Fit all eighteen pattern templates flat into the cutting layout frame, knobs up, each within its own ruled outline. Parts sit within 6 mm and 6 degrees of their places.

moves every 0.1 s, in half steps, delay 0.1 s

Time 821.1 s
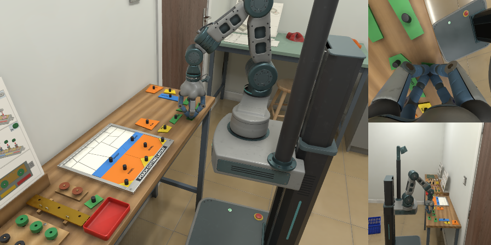C532 R511656516500600500503500400006t500489657i513500657m500514657r488500657e564543513

R477460481
R455464464500498500500
R430474445
R412486429500496498500
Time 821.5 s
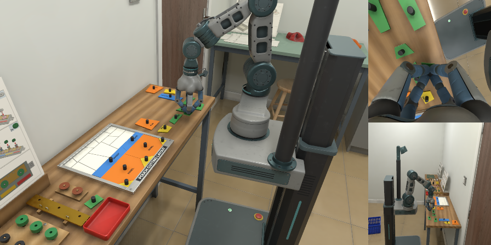C532 R504650511499600500503500400006t500489657i513500657m500514657r488500657e561542512

R400494421
R398498419500496500500
R398500419
R398500417500498502500e406528464
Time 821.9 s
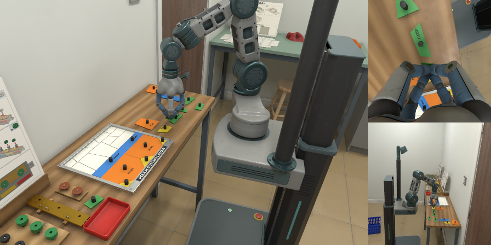C532 R483648495501600500506500400006t500489657i513500657m500514657r488500657e540545508

R398502417500496502500
R400500417
R398500419498498502500
R398500419498498502500
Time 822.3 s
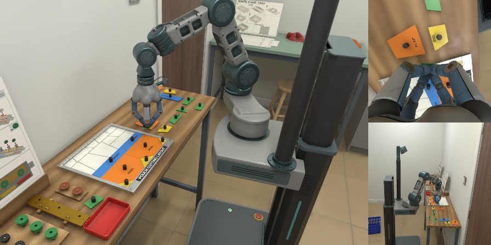C532 R462648478501600500508500400006t500489657i513500657m500514657r488500657e519552500

R398500419500496502500
R398500417500496502500
R398502417
R398500419498496502500e411554441
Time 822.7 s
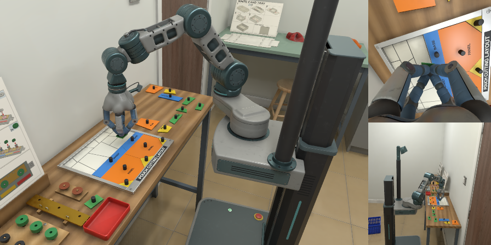C532 R440648461501600500510500401006t500489657i513500657m500514657r488500657e499560488

R398500419
R402502420500496502500
R405502422
R421508436500498502500
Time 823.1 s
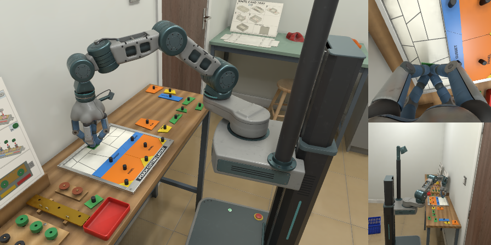C532 R417649442501600500513500401006t500489657i513500657m500514657r488500657e480572474

R443518455
R466526474
R485528490
R494522499
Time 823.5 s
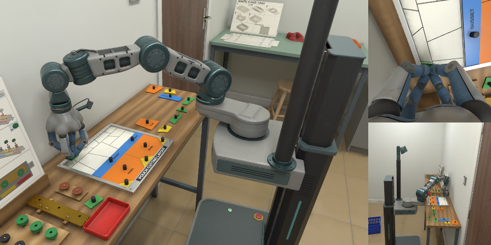C532 R409653435501600500513500401006t500489657i513500657m500514657r488500657e473579466

Rt500513493i479501487m500479487r521501487
hold
hold
R500502500
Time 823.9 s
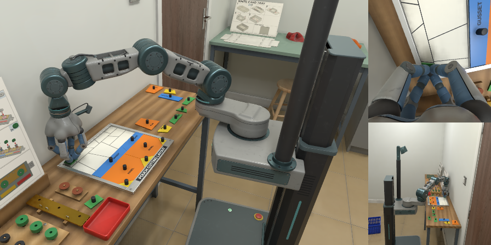C532 R408655435500600500513500401006t500489657i513500657m500514657r488500657e473579467

R498508500500502500500
R498512500
R498512500
R494508497
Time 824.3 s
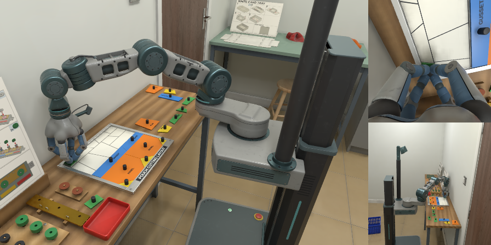C532 R408657435500600500512500401006t500489657i513500657m500514657r488500657e472580466

R489504495t500510495i484501491m500484491r516501491
Rt500503498i494500497m500494497r506500497
R498502500t500499500i501500500m500501500r499500500
R498500500t500497500i503500500m500503500r497500500
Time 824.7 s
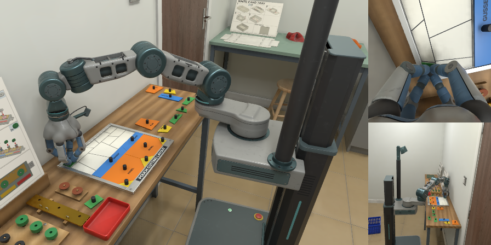C532 R407657435500600500512500401008t500488657i514500657m500515657r487500657e471581465

R498498500t500495500i505500500m500505500r495500500
Rt500492500i506500500m500507500r493500500
R500498500t500494500i506500500m500505500
Ri503500500m500501500
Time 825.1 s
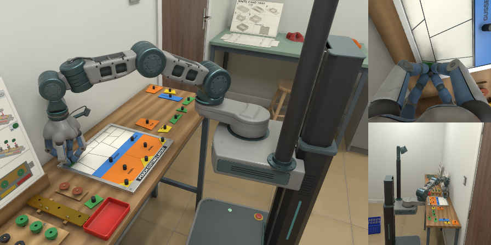C532 R406657435500600500512500401022t500480657i520500657m500521657r481500657e471581465

Ri501500500
Ri499500500
R500492500
R502478500
R507466491
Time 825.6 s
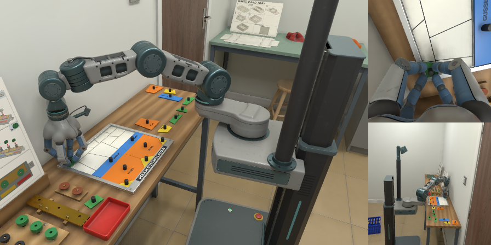C532 R406656435500600500512500401022t500480657i521500657m500520657r479500657e471580465

R517460479500496500500
R533466457500490500500
R550476435500486500500e527488476
R563486417500482498500
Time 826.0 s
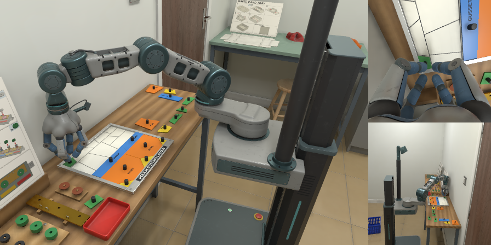C532 R413648426499600500518500402022t500480657i520500657m500520657r479500657e475577462

R572494407500480498500
R574498405500480500500
R574498403500480500500
R567500412500482500500
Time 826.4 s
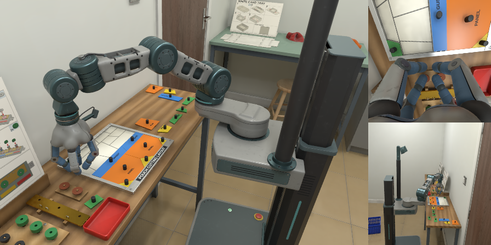C532 R426647409500600500530500405022t500480657i520500657m500520657r479500657e482574453

R557500426500484500500
R541500448500488500500
R524500469500492498500
R510500487
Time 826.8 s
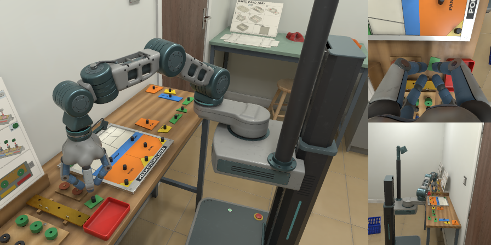C532 R437647395500600500540501408022t500480657i520500657m500520657r479500657e486574447

hold
hold
hold
hold
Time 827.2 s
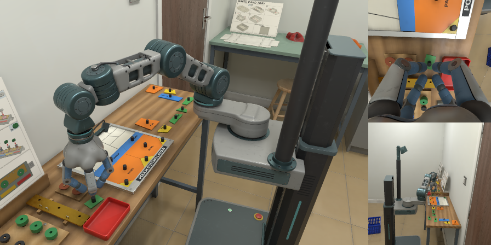C532 R437647394500600500541500409022t500480657i520500657m500520657r479500657e486574447

R500516500
R500534500
R500546500e498522500
R500544500t500504500i495500500m500496500r505500500
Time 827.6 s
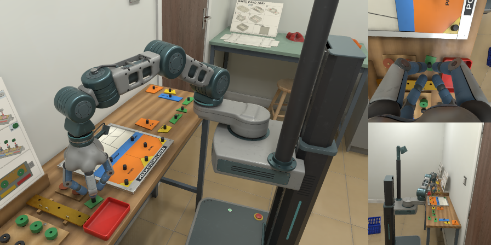C532 R437652394501600500541500409022t500480657i520500657m500520657r479500657e485576446

R500534502
R500522500t500504500i495500500
R500510500t500504500i495500500m500496500r505500500
Rt500504500i495500500m500496500r505500500
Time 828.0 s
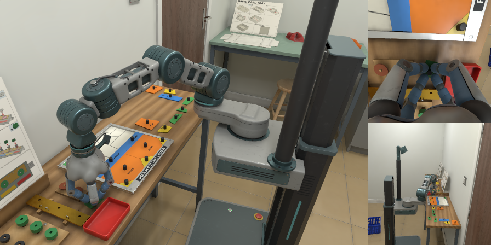C532 R437658394501600500541500409013t500484657i515500657m500516657r484500657e485578446

Rt500504500i495500500r505500500
R500500500t500500501i500500499m500499501r499500500
Rt500505497i491500495m500493496r509500495
R500494500t500510494i483500490m500484491r517500490
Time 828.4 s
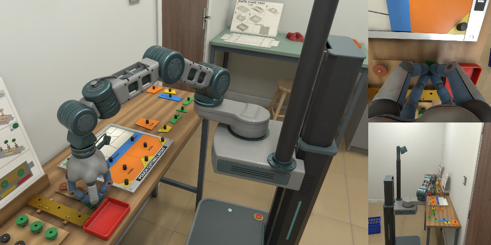C532 R437658394500600500541500409008t500487657i513500657m500514657r486500657e485578446

R500478502t500514491i477500486m500478486r524500486
R499464510498508500500m500480487r522500486
R499458522500522500500r522500487
R496464545500542500500t500512493
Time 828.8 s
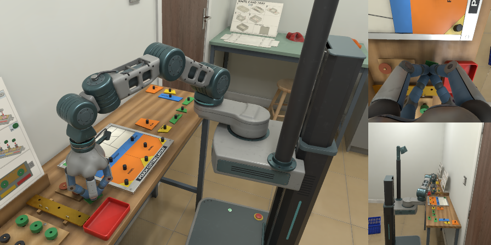C532 R437652396500600500534500406006t500488656i512500657m500513656r487500657e486575448

R493474570500564500500
R492484590500580500500e515478567
R491492600500588500500
R492498602500592500500
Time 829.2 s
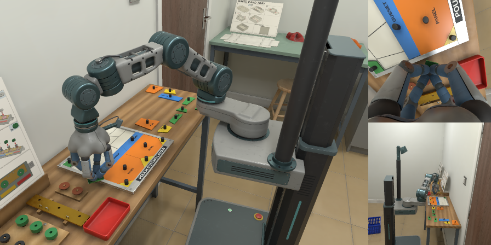C532 R436649413499600500481500402006t500487656i512500657m500513656r487500657e489570461

R492500604500594498500
R492500604500596498500
R492500602500596498500
R492500602500594500500
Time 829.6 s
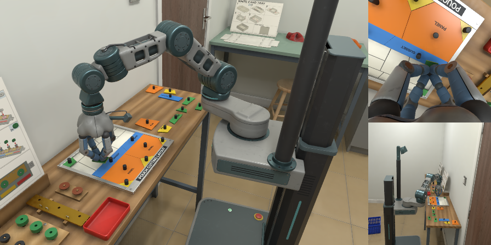C532 R434649435500600499423500436006t500487656i512500657m500513656r487500657e492565474

R492500604502594500500e516492556
R492500604502594500500
R492500602500594500500
R490500602500594500500
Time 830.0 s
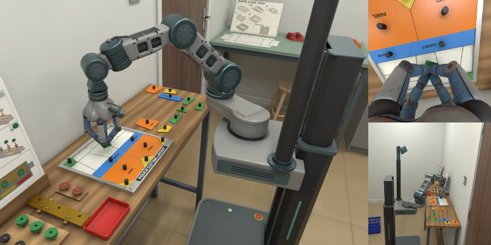C532 R433649456500600500400500499006t500487656i512500657m500513656r487500657e495563486

R492498602500594500500
R491500600500592500500
R493502596500588500500
R493508582500574500500e503506538
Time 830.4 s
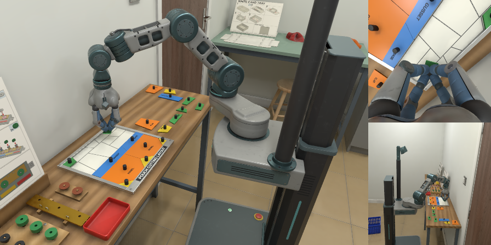C532 R431649477500600500421500561006t500487656i512500657m500513656r487500657e497561496

R496518557500552500500
R498524533500530500500
R498528514502514500500
R499522504
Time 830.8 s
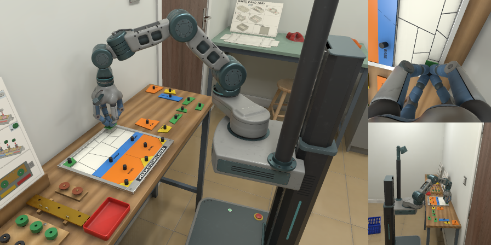C532 R430653486500600500440500580006t500487656i512500657m500513656r487500657e497563500

R500512498500500500500
R502502498
hold
hold
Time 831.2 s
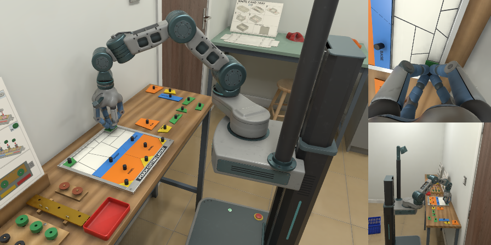C532 R430655486500600500440500580006t500487656i512500657m500513656r487500657e496563500

R498500502500498500500
R497502504500494500500
R499502504
R500504502
